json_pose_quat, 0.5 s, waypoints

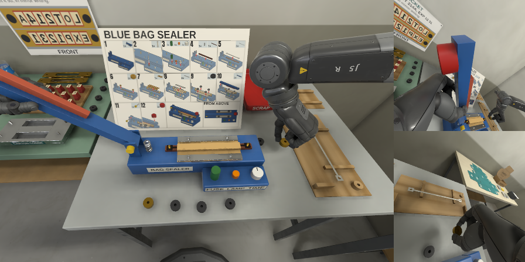R 420 -267 82, 0 0 -100, -55 -83 -1, 9, tips 15 30 124, 15 63 125, 6 45 63, -11 43 56, -22 42 51. L 433 269 243, -3 -99 -17, -100 3 0, 16, tips 15 -25 124, 15 -66 126, 6 -45 62, -10 -43 55, -22 -41 51. Base. Head -4 40. Camera 166 -5 447, 64 -5 -77, -7 -100 1
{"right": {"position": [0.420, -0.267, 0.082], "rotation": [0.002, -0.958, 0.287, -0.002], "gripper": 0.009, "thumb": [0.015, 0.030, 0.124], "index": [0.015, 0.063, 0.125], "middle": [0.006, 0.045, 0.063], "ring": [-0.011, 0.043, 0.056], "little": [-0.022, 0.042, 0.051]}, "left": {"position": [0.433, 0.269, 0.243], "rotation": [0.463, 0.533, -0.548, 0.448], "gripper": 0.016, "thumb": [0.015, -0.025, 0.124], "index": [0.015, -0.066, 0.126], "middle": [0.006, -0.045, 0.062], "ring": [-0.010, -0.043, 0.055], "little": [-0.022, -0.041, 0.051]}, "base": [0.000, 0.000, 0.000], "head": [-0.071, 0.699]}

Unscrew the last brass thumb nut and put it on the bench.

{"right": {"position": [0.419, -0.270, 0.024], "rotation": [0.000, -0.861, 0.509, 0.000], "gripper": 0.000, "thumb": [0.016, 0.041, 0.121], "index": [0.017, 0.050, 0.122], "ring": [-0.011, 0.044, 0.055], "little": [-0.021, 0.041, 0.052]}, "left": {"position": [0.432, 0.269, 0.243], "gripper": 0.001, "thumb": [0.017, -0.040, 0.120], "index": [0.017, -0.051, 0.122], "little": [-0.021, -0.041, 0.051]}}
